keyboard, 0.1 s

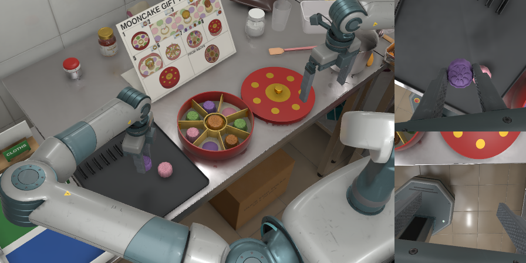R 360 911 841, 0 100 0, 87 0 49, 128. L -162 1047 677, -1 100 0, 22 1 98, 41. Camera 1159, 0 80 60, 100 0 0

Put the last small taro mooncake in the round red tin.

L> d19 r1 w13 x4
